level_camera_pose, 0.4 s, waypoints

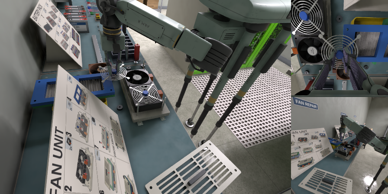R -99 380 550, -1 100 -1, -95 -1 -32, 22. Base. Camera 513, 7 70 71, 100 -9 0
R475595387499600499405499468022 B500500500

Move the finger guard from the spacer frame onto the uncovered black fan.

R497598398500600500405500468000
